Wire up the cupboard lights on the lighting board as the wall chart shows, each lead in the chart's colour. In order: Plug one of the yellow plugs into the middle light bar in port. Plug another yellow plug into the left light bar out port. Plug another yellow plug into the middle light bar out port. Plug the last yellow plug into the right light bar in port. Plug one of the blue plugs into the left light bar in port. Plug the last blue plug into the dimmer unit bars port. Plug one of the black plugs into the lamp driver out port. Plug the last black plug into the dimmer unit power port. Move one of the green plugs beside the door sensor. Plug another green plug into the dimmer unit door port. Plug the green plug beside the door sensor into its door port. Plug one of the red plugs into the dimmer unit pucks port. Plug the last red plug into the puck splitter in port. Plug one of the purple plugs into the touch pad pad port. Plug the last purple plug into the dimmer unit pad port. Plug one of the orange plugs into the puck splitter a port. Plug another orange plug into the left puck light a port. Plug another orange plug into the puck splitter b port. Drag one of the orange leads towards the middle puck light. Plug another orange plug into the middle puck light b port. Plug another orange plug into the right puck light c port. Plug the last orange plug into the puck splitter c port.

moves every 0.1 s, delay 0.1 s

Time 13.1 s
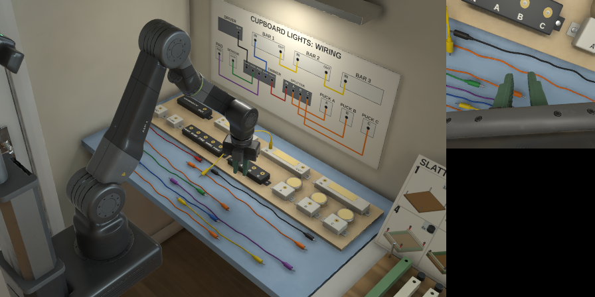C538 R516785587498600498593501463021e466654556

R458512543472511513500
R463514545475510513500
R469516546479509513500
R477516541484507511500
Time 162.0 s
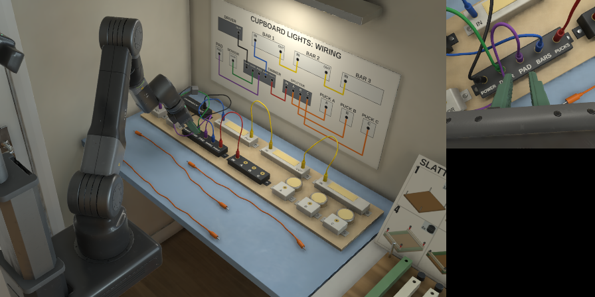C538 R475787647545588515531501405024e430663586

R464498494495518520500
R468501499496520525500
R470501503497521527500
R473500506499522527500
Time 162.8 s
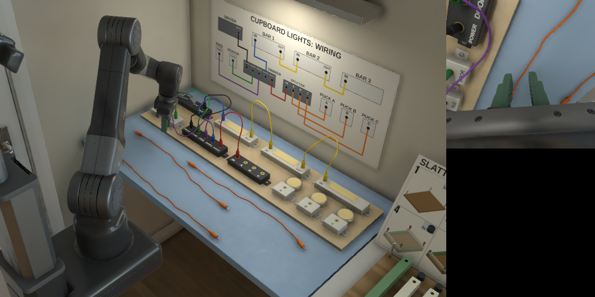C538 R451788650483598505473500404024e433664586

R478502509511522525500
R478503509513522524500
R478504509515522523500
R477507509516522521500
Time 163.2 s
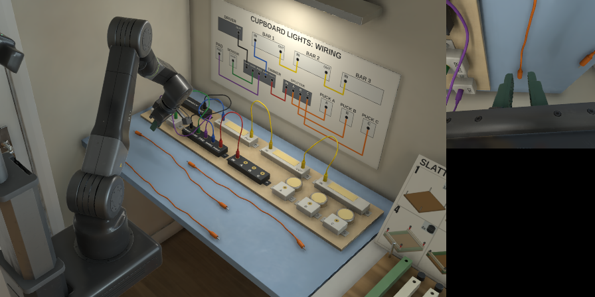C538 R439789655453581535440500420021e442665585

R476509509517522519500
R478511508516519516500
R483512506513515512500
R491509503508509506500
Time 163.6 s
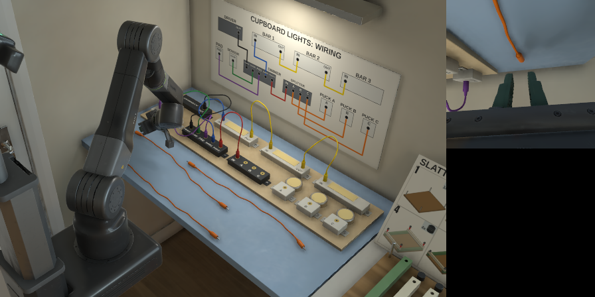C538 R431793658450561562422500437021e446669588

R497504500
hold
R500500499500500501500
hold
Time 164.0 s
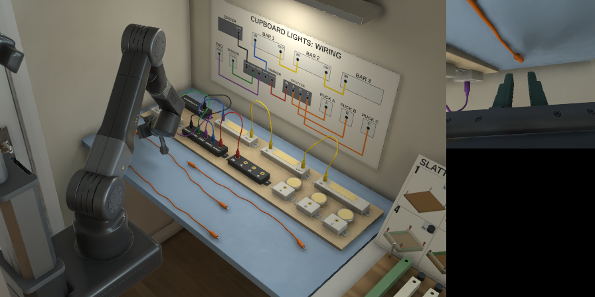C538 R429795659452556567419500441021e448672590

hold
R498501503500495500500
R495504508501489500500
R493508513501486500500
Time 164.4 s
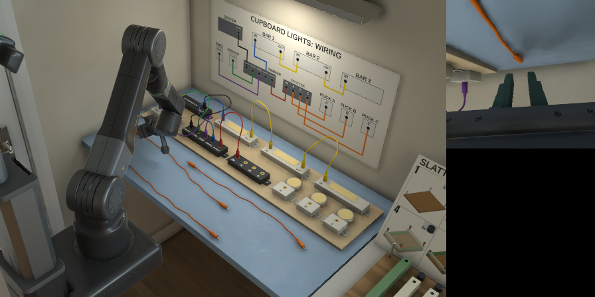C538 R428796661446556563424500435021e448675592

R491511514500485500500
R491513512500488500500
R492515508500494500500
R494513504
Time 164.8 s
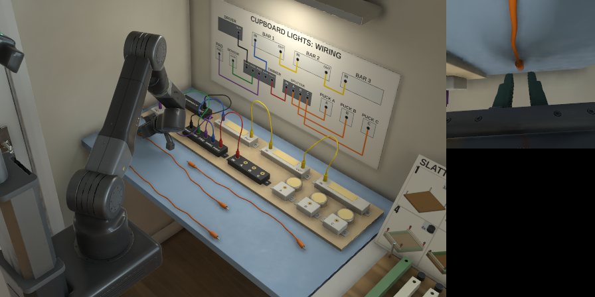C538 R425801666437556554435500424021e448681597

R495510503
R497506501
hold
hold
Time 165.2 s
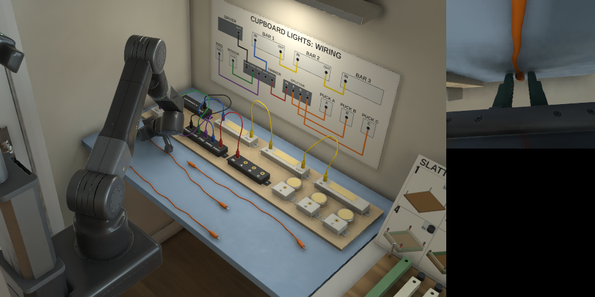C538 R423805667436556553436500423021e447685600

R500499499500500500479
hold
hold
hold
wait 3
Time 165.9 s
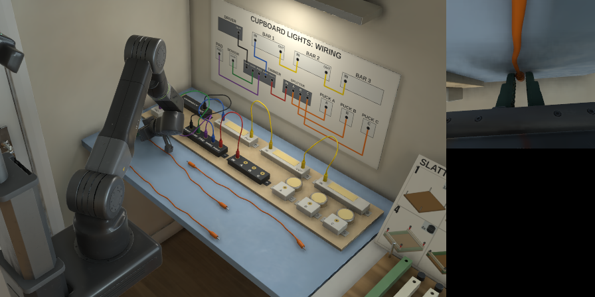C538 R423805667437556553436500424012e447685600

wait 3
R508491493
R516482486500499500500
R526475480498495497500
R533474476495489493500
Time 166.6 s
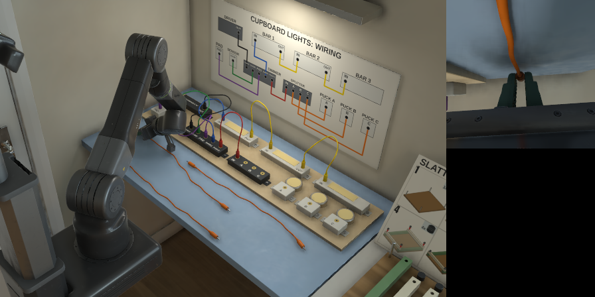C538 R426802665436556553436500423012e449682598

R541476470493482488500
R548481465491476484500
R549485465491473482500
R547488467493472480500
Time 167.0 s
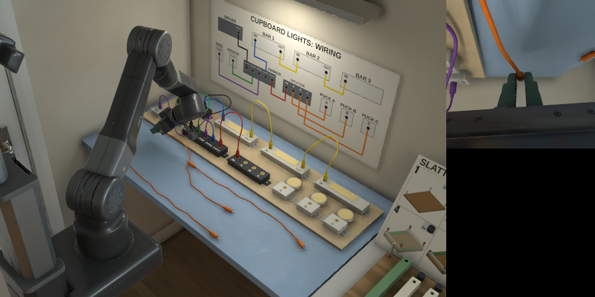C538 R446791651437573527461501408012e453672588

R543491469495472478500
R540491470497472478500
R537492471499471478500
R535493471501471478500
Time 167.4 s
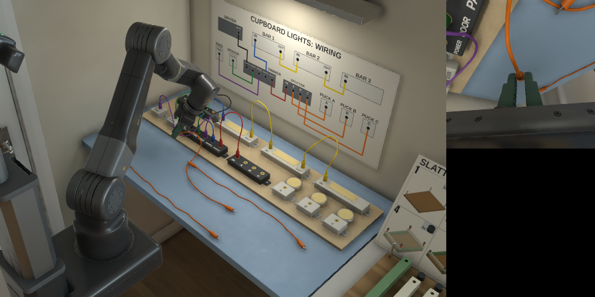C538 R462788640453588503496501400012e452668585

R534494471504472478500
R534495471506472478500
R533495470508471479500
R533495469510471481500
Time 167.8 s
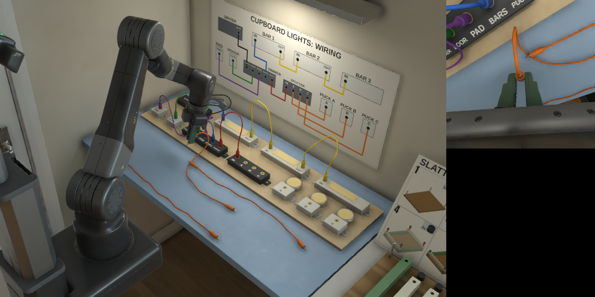C538 R477785627484599495537501407012e448661578

R534495467512471482500
R535495467514472483500
R533496469514475486500
R531497472513478489500
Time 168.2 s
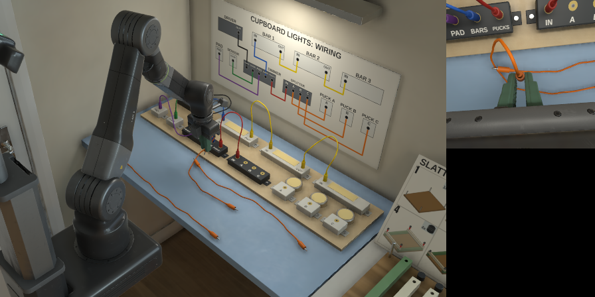C538 R492784614510599511572501431012e448652566

R529498474512481491500
R528498475511483493500
R528498477510485495500
R528498479510486496500
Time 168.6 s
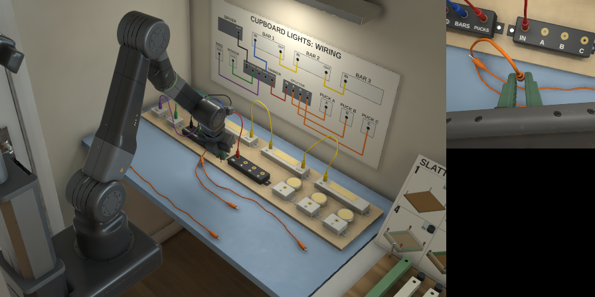C538 R505783603516593533589501455012e455649556

R530501492511484496500
R536503513513482496500
R532506530510485497500
R519508539505492498500
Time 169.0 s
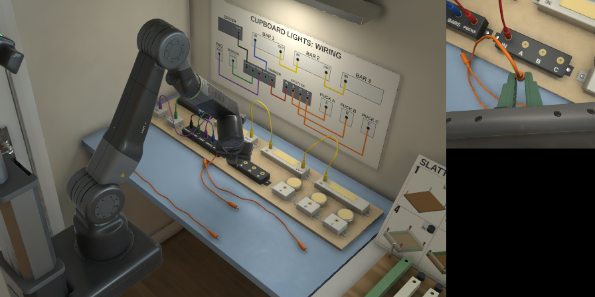C538 R519783601512585551597501477012e469653550

R506511535502498499500
R501515522
R500512510
R500505503
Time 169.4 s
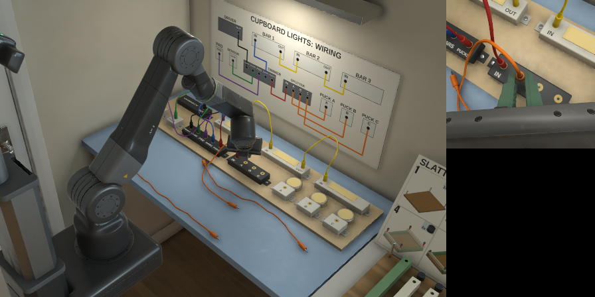C538 R525790615509582556599500483012e476661559

R499500500
hold
hold
hold
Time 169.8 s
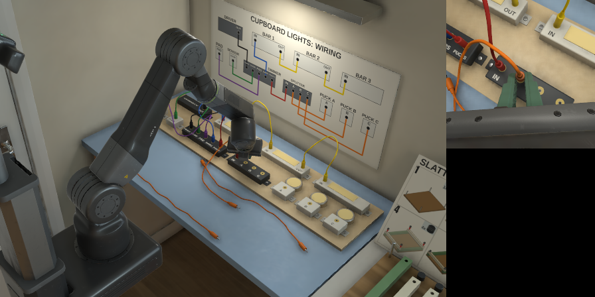C538 R525790615509582556599500483012e476661559

hold
R498499501
hold
hold
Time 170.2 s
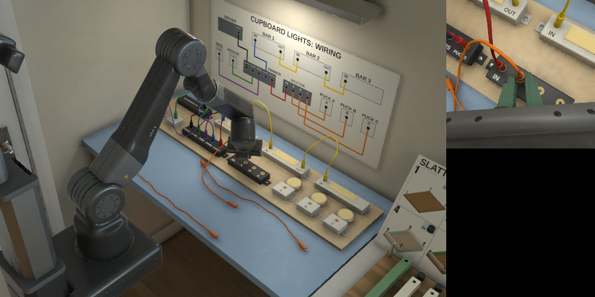C538 R525790615509582556599500483012e476661559

hold
hold
R499501499498500500500
R499503499497500500500
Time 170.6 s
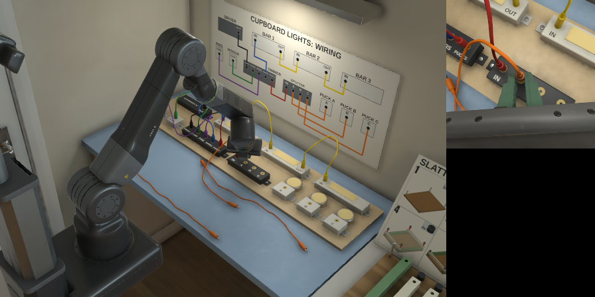C538 R524790615509582556599500483012e476661559

R499504500
R500504500
R500504499
R499504499
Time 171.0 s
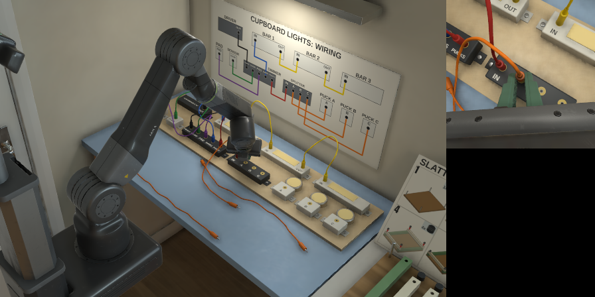C538 R524792616509584554599500483012e476662560

R499505499
R499506499
R499507499
R499508500
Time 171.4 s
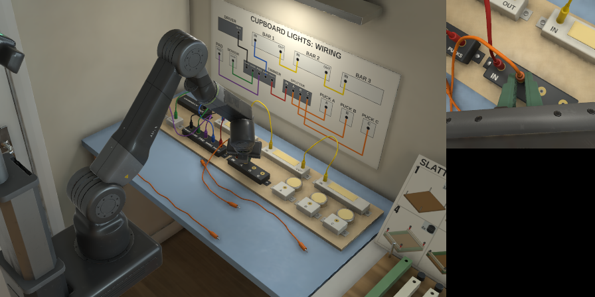C538 R525794615510584554599500483012e477663561

R499508499
R499509500
R499509500
hold
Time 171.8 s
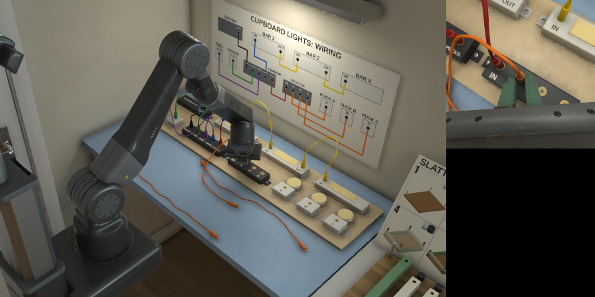C538 R525796615509583554599500483012e478665562

hold
hold
hold
R499502500
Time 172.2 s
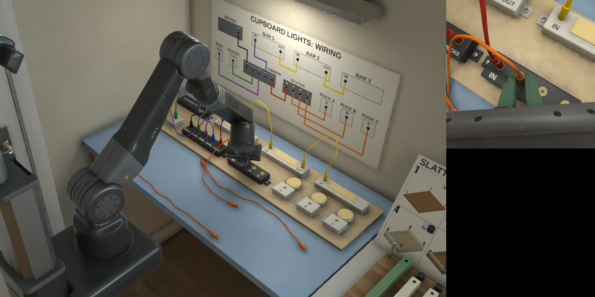C538 R525796615509583555599500483012e478665562

R499500500499500500512
R499499500
R499499500499500500500
hold
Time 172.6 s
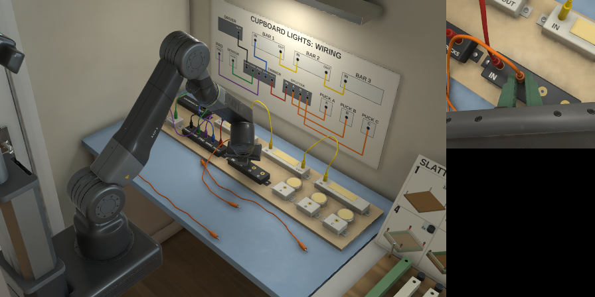C538 R525796615509584554599500483012e478665562

hold
R499499499
R499497497
R498487491
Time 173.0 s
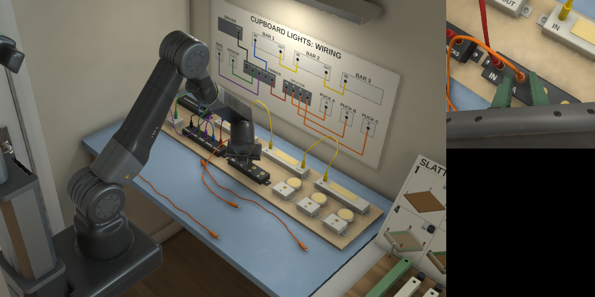C538 R524796615509584554599500483024e478665562

R496477481
R493478465498499500500
R491486454495496501500
R490495459487489502500
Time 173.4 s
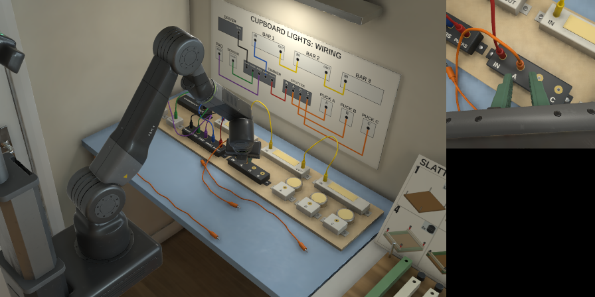C538 R523789607509585553599499484024e474658555

R490501470478483502500
R491503479473480500500
R492503482472480497500
R492504484472480495500
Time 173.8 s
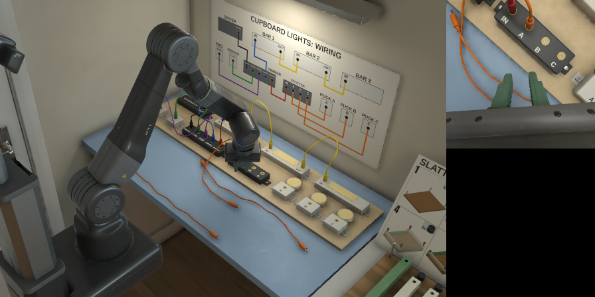C538 R519788592498597524600500510024e469656556

R492504485472480494497
R491504487473480492500
R491504488474480489500
R491504489475480487500
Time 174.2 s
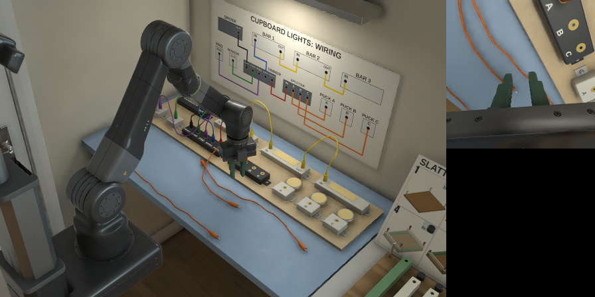C538 R516790586504599489594500535021e466658563

R491505489476480486500
R490505488477480485500
R489505488479480483500
R488505488481480482500
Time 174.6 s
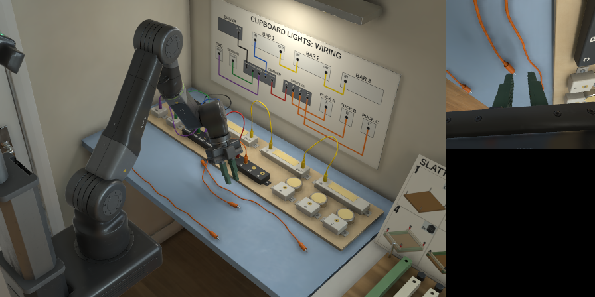C538 R512792581531586459579500561021e460662574

R488506487483481482500
R489506488487484484500
R491505490491488487500
R494503494495493493500
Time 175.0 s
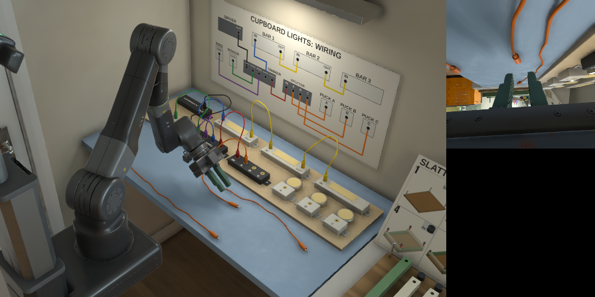C538 R507794576563562453559500581021e455670585

R498501497
hold
hold
hold
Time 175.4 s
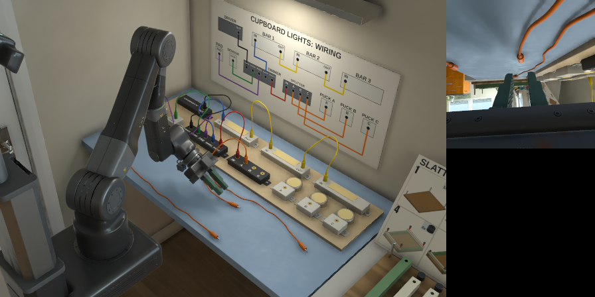C538 R506795575570556455554500584021e455673589

hold
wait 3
R509506494
R517513489500499499500
R519517487500498500500
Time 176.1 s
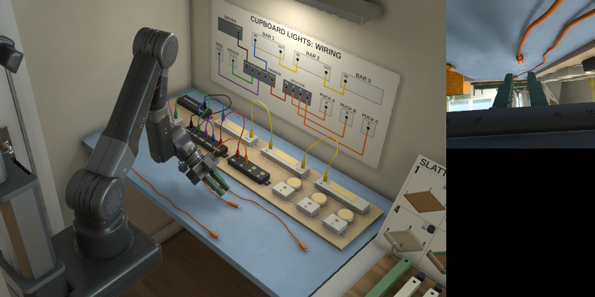C538 R508797574570556455554500584021e457674588

R515517489501498500500
R510515492
R506512495500499500500
R502507497
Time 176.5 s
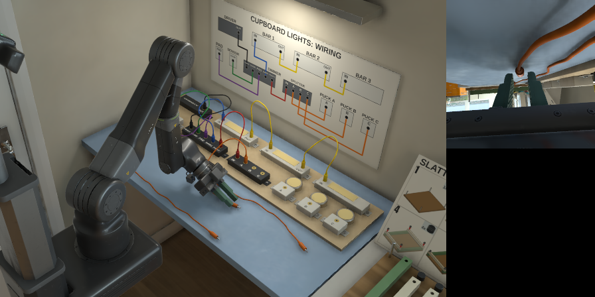C538 R514805570571556457552500585021e468682588

hold
hold
R500499500500500500479
hold
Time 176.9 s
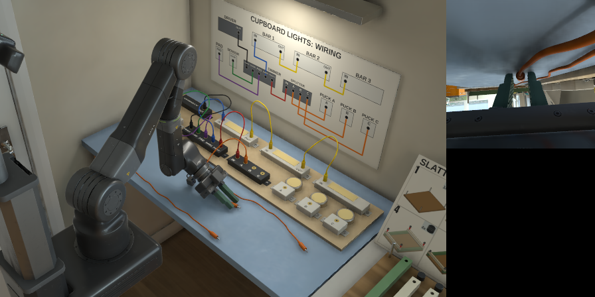C538 R515805569571556457552500585021e469682588

hold
hold
hold
hold
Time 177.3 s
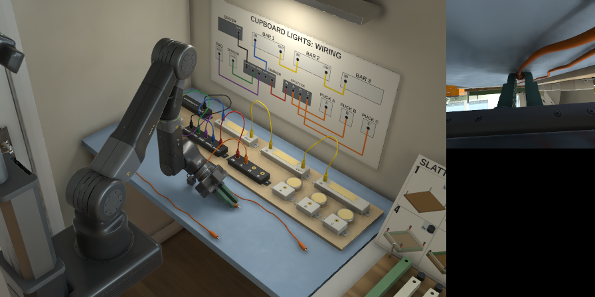C538 R515805570571556457552500585012e469682588

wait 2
R502489499502502502500
R506478498503504504500
R511472497506509509500
R515472497510514514500
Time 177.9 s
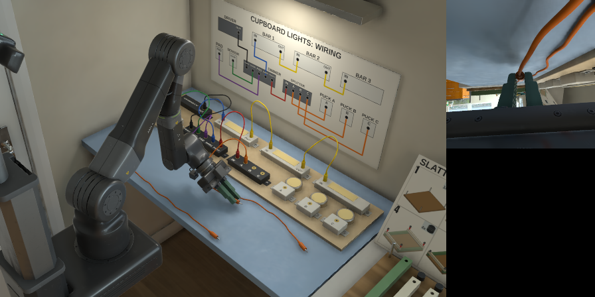C538 R516799569566560456556500583012e468677584

R519475496515517517500
R523479495518519518500
R526483494520520518500
R526487493521520517500
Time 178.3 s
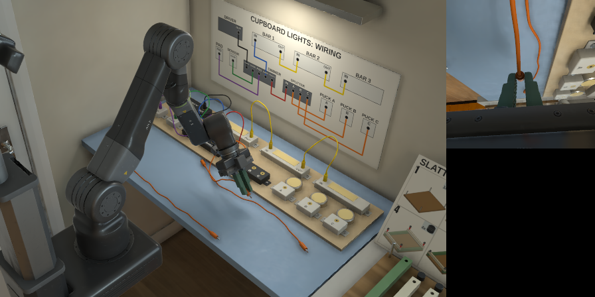C538 R526789568536584459576499565012e467662568

R525489492522520515500
R525491492523520513500
R524492491524520511500
R524493491525520510500
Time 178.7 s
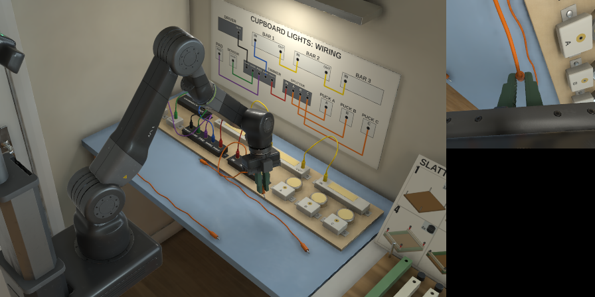C538 R538785564507598484592499540012e475658554

R525494492526520508500
R525495495527520506500
R522497503527520503500
R518499512527520501500
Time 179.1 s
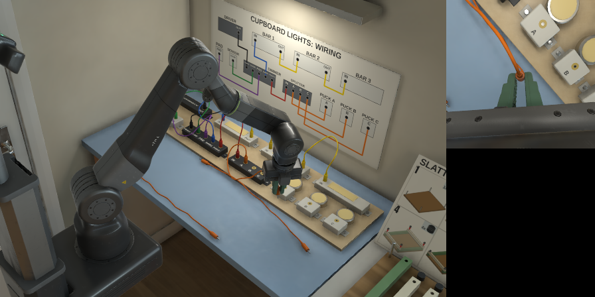C538 R549783562498597523599500511012e484659540

R514502524526519500500
R509505532523517499500
R506507537514510498500
R504509537
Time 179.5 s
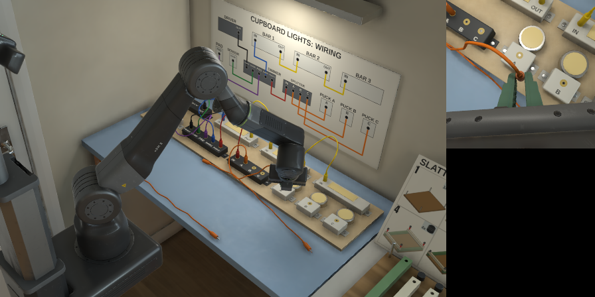C538 R555785573508584554599500484012e490662534

R502513528
R500515515
R499509505500501500500
hold
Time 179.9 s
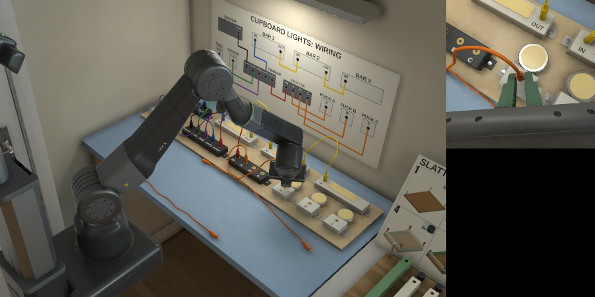C538 R557790583509583555599500484012e493667540

hold
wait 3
R498499501
hold
hold
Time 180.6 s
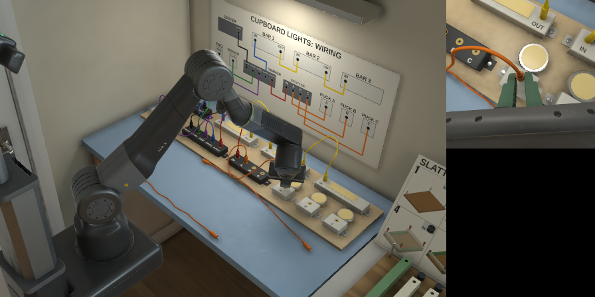C538 R556790583509583555599500483012e494667540

hold
R498501500
R498503501
R499504501
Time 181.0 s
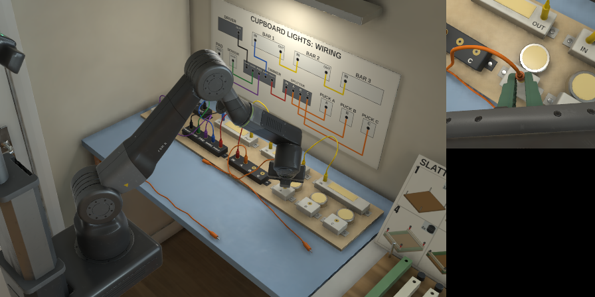C538 R556791583509583555599500483012e494667541

R499503500
R499503499
R499504499
R499504500
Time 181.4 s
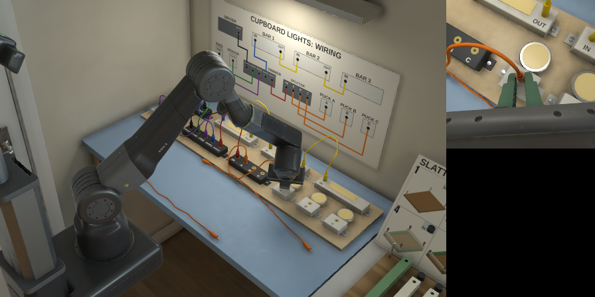C538 R556793583509583555599500483012e495668541

R499505500
R499507500
R499509500
R499508500
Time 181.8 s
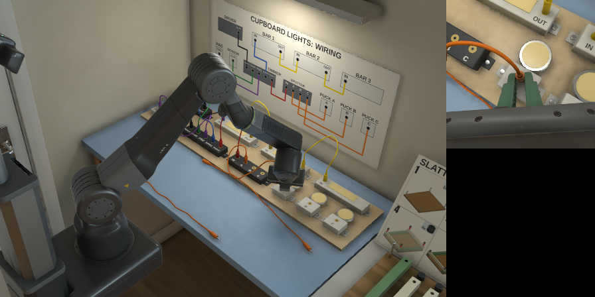C538 R556795583509583556599500483012e496670541

R499509500
R498509500
hold
hold
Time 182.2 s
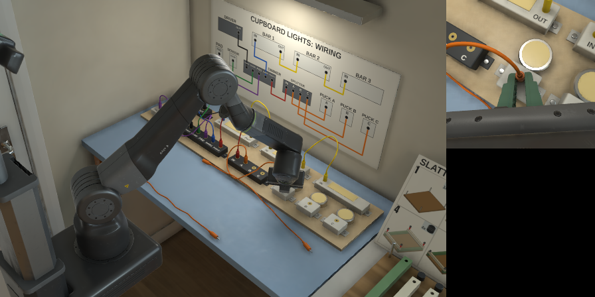C538 R556796583510582556599500483012e497671541

hold
hold
hold
hold
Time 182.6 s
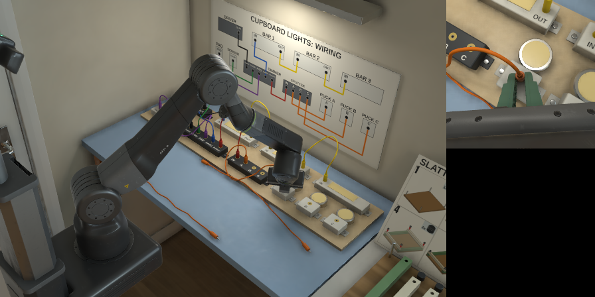C538 R556796583510582556599500483012e497671541

hold
hold
hold
hold
